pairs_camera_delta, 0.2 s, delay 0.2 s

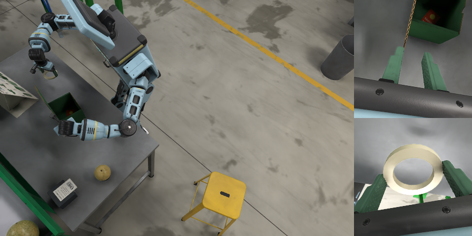R -884 -310 1753, -8 39 92, -96 -27 3, 88. L -651 42 1465, -44 -3 90, 75 -57 34, 30. Base. Camera 1647, 9 -46 -88

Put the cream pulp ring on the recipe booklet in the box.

R: position x=+60 y=+63 z=-57 rotation rx=-1.1 ry=-4.2 rz=-7.0 grip=-4 | L: position x=+0 y=+0 z=+0
